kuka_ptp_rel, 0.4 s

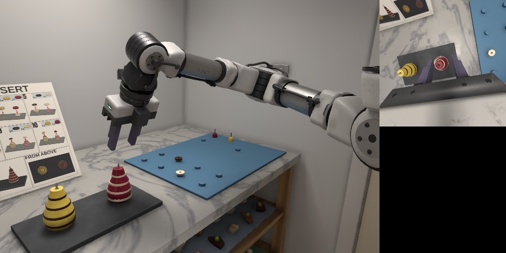R joints 27 96 -75 114 -105 98 81, 716 224 154, 44 3 -90, 6 -100 0, 44. Torso joints 613. Base. Camera 174 530 352, 70 -67 -25, -69 -72 2

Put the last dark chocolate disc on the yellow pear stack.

PTP_REL {A1 11.71, A2 -2.65, A3 0.14, A4 1.74, A5 -0.88, A6 -3.50, A7 -9.70}
GRIP(38.0)
